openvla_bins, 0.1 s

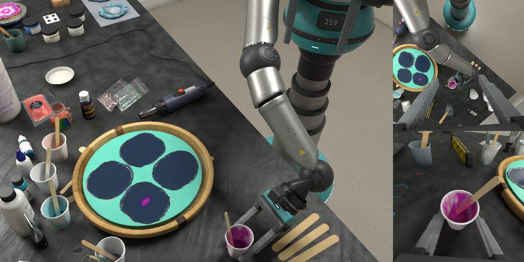R 87 249 866, -70 69 18, -48 -64 60, 48. L 205 -158 693, 0 68 73, 96 20 -18, 80. Camera 825, 0 -68 -73

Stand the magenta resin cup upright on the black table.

128 128 128 128 128 128 150 128 128 128 128 128 128 255
